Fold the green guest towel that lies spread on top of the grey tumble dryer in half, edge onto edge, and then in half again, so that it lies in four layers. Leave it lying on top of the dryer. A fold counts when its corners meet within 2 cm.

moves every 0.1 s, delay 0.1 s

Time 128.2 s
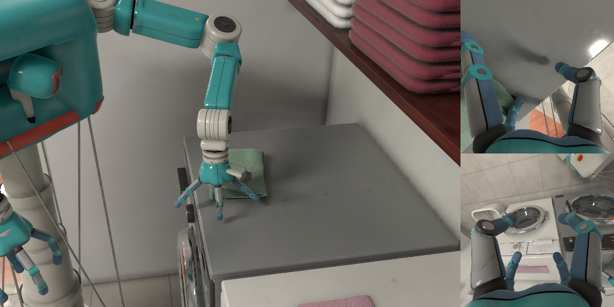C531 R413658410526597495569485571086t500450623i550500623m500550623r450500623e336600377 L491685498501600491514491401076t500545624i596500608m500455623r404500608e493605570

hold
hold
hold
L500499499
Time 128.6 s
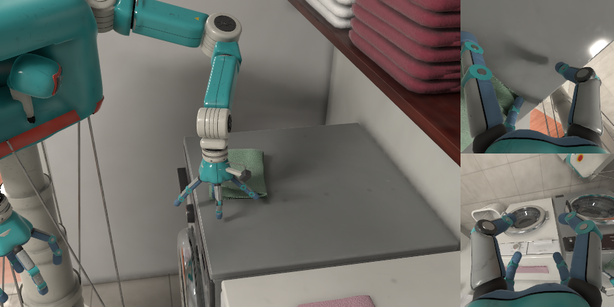C531 R413658410526597495569485571086t500450623i550500623m500550623r450500623e336600377 L491685499501600491513491401076t500545624i596500608m500455623r404500608e493605570

L500499498
L500499496
L500498496
L500498495
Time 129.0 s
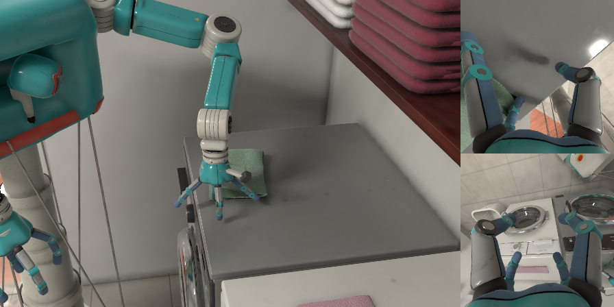C531 R413658410526597495569485571086t500450623i550500623m500550623r450500623e336600377 L491685497501600492513491401076t500545624i596500608m500455623r404500608e493605569

L501497495
L501496494
L501494493
L500489494
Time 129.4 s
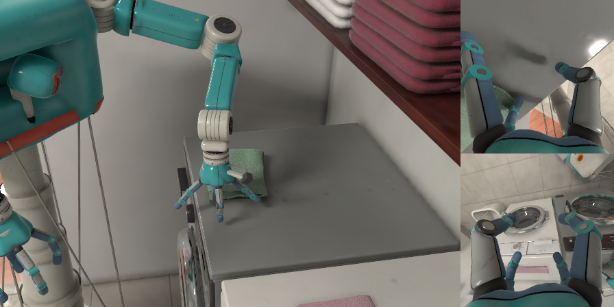C531 R413658410526597495569485571086t500450623i550500623m500550623r450500623e336600377 L491684495501600492513491401076t500545624i596500608m500455623r404500608e493605567

L500484497
L499479503
L498475509
L497475515
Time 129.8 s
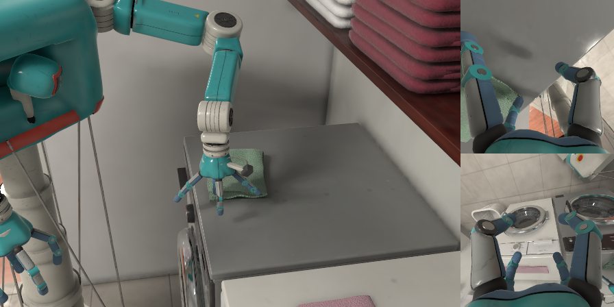C531 R413658410526597495569485571086t500450623i550500623m500550623r450500623e336600377 L491676495502600491513491401076t500545624i596500608m500455623r404500608e494600569

L496478520
L495484521
L496489519
L497495512
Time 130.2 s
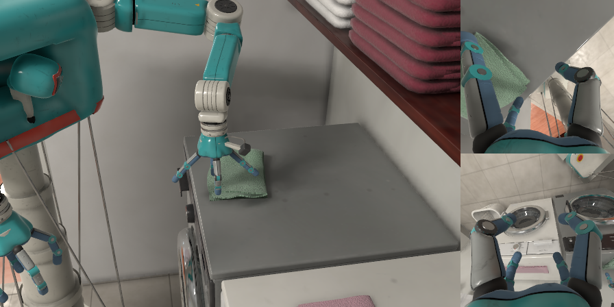C531 R413658410526597495569485571086t500450623i550500623m500550623r450500623e336600377 L490670503502600491513491401076t500545624i596500608m500455623r404500608e495596576

hold
hold
hold
L490486507498500500500
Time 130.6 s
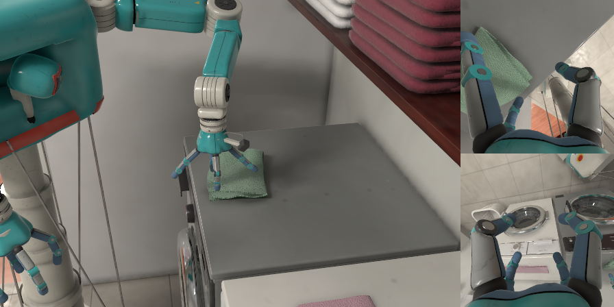C531 R413658410526597495569485571086t500450623i550500623m500550623r450500623e336600377 L489669505501600492513491401076t500545624i596500608m500455623r404500608e495595578

L480472514497500500500e499480520
L475465519496500500500
L473464519496500500500
L475466518496500499500
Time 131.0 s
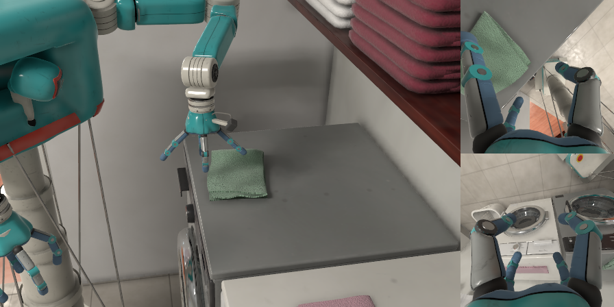C531 R413658410526597495569485571086t500450623i550500623m500550623r450500623e336600377 L480656512502599486513486402076t500545624i596500608m500455623r404500608e493586588

L479472516497500499500
L488483509498500500500
L496493503
hold
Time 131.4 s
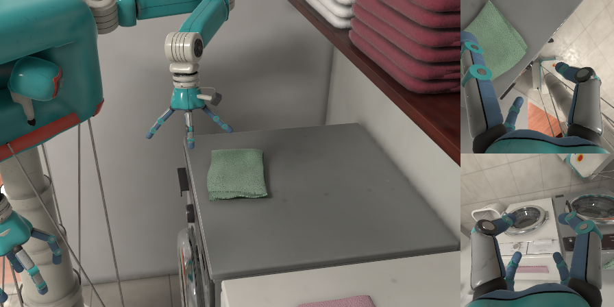C531 R413658410526597495569485571086t500450623i550500623m500550623r450500623e337600377 L474649516503598483513482402076t500545624i596500608m500455623r404500608e491582594

hold
L499499500
hold
L502503499503500500500
